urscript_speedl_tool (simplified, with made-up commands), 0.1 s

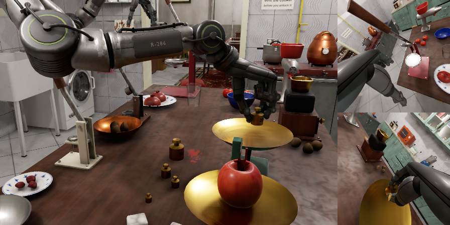R 228 247 725, 20 98 -7, 94 -17 28, 23, tips 18 34 148, 28 74 149, 7 76 149, -12 51 66, -26 50 61. L -136 37 1550, 0 100 0, -90 0 -43, 114, tips 18 13 147, 25 -124 148, 5 -124 149, -15 -125 145, -33 -123 122. Camera 403, 0 32 95, 100 1 0

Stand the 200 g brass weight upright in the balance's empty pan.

right: speedl(in_tool([0.003, -0.007, 0.040, 0.00, 0.00, 0.00]), a=5)
right: rq_move(236)
right: set_thumb([0.000, 0.000, 0.000])
right: set_index([0.000, 0.000, 0.000])
right: set_middle([0.000, 0.000, 0.000])
right: set_ring([0.000, 0.000, 0.000])
right: set_little([0.000, 0.000, 0.000])
left: speedl(in_tool([0.000, 0.000, 0.000, 0.00, 0.00, 0.00]), a=5)
left: rq_move(0)
left: set_thumb([0.000, 0.000, 0.000])
left: set_index([0.000, 0.000, 0.000])
left: set_middle([0.000, 0.000, 0.000])
left: set_ring([0.000, 0.000, 0.000])
left: set_little([0.000, 0.000, 0.000])
